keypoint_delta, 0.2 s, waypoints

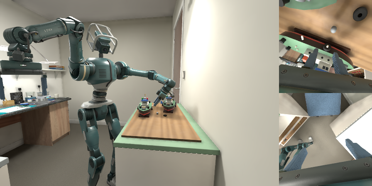R -437 66 479, 0 100 0, -62 0 -79, 110. L 129 225 1033, -54 81 22, -13 18 -98, 42. Base. Camera 330, 0 13 99, 100 0 0

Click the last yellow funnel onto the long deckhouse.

R500500500 L505467533513506504503505491
